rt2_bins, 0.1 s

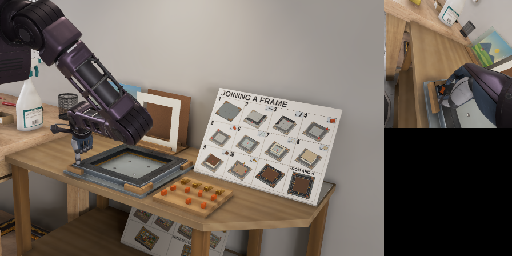R 327 -24 37, -1 -1 -100, 73 69 -1, 18, tips 13 18 104, 13 61 105, 5 36 62, -8 33 55, -18 33 50. Base. Camera -679 -1005 585, 83 47 -29, 51 -86 6

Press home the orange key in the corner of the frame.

0 126 125 129 122 135 129 197 128 128 128 128 128 128 128 128 128 128 128 128 128 128 128 128 128 128
